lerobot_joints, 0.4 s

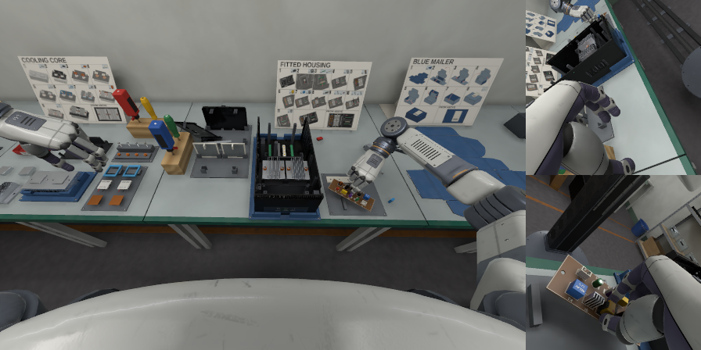R joints 53 51 -61 69 113 -107 -127, 461 -329 62, -9 22 -97, -77 60 21, 2, tips 15 37 124, 16 63 125, 7 44 67, -10 40 59, -21 39 54. L joints 57 92 -48 101 129 -89 -74, 389 430 278, 0 0 -100, -9 100 0, 54, tips 15 -12 124, 24 -81 126, 6 -82 126, -10 -40 66, -21 -39 59. Torso joints 678. Base. Head 0 54. Camera 123 0 613, 58 0 -81, 0 -100 0
{"right_j1.pos": 53.4, "right_j2.pos": 51.3, "right_j3.pos": -60.9, "right_j4.pos": 69.2, "right_j5.pos": 112.5, "right_j6.pos": -107.1, "right_j7.pos": -126.8, "right_grip.pos": 2, "right_thumb_x.pos": 15.2, "right_thumb_y.pos": 36.7, "right_thumb_z.pos": 124.4, "right_index_x.pos": 15.6, "right_index_y.pos": 63.1, "right_index_z.pos": 125.1, "right_middle_x.pos": 6.8, "right_middle_y.pos": 43.5, "right_middle_z.pos": 67.3, "right_ring_x.pos": -9.6, "right_ring_y.pos": 39.9, "right_ring_z.pos": 59.1, "right_little_x.pos": -21.0, "right_little_y.pos": 39.4, "right_little_z.pos": 53.8, "left_j1.pos": 57.2, "left_j2.pos": 92.2, "left_j3.pos": -47.9, "left_j4.pos": 100.6, "left_j5.pos": 128.6, "left_j6.pos": -88.6, "left_j7.pos": -73.5, "left_grip.pos": 57, "left_thumb_x.pos": 14.9, "left_thumb_y.pos": -12.1, "left_thumb_z.pos": 124.2, "left_index_x.pos": 23.7, "left_index_y.pos": -81.4, "left_index_z.pos": 125.6, "left_middle_x.pos": 6.0, "left_middle_y.pos": -81.6, "left_middle_z.pos": 125.5, "left_ring_x.pos": -9.6, "left_ring_y.pos": -39.9, "left_ring_z.pos": 66.0, "left_little_x.pos": -21.1, "left_little_y.pos": -39.5, "left_little_z.pos": 59.1, "t1.pos": 678.0, "forward.pos": 0.0, "left.pos": 0.0, "turn_left.pos": 0.0, "pan.pos": 0.1, "tilt.pos": 54.4}

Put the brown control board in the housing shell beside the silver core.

{"right_j1.pos": 53.9, "right_j2.pos": 51.8, "right_j3.pos": -60.4, "right_j4.pos": 70.2, "right_j5.pos": 113.1, "right_j6.pos": -107.8, "right_j7.pos": -125.6, "right_grip.pos": 0, "right_thumb_x.pos": 16.2, "right_thumb_y.pos": 48.4, "right_thumb_z.pos": 120.5, "right_index_x.pos": 17.3, "right_index_y.pos": 53.3, "right_index_z.pos": 122.4, "right_middle_x.pos": 6.8, "right_middle_y.pos": 44.6, "right_middle_z.pos": 63.0, "right_ring_x.pos": -10.5, "right_ring_y.pos": 41.7, "right_ring_z.pos": 56.4, "right_little_x.pos": -20.9, "right_little_y.pos": 39.9, "right_little_z.pos": 51.9, "left_j1.pos": 57.2, "left_j2.pos": 92.2, "left_j3.pos": -47.9, "left_j4.pos": 100.6, "left_j5.pos": 128.6, "left_j6.pos": -88.5, "left_j7.pos": -73.6, "left_grip.pos": 56, "left_thumb_x.pos": 14.7, "left_thumb_y.pos": -12.1, "left_thumb_z.pos": 124.2, "left_index_x.pos": 23.4, "left_index_y.pos": -82.1, "left_index_z.pos": 125.5, "left_middle_x.pos": 6.0, "left_middle_y.pos": -81.4, "left_middle_z.pos": 125.5, "left_ring_x.pos": -9.7, "left_ring_y.pos": -40.0, "left_ring_z.pos": 65.5, "left_little_x.pos": -20.9, "left_little_y.pos": -39.5, "left_little_z.pos": 59.2, "t1.pos": 678.0, "forward.pos": 0.0, "left.pos": 0.1, "turn_left.pos": 0.0, "pan.pos": 0.0, "tilt.pos": 54.3}
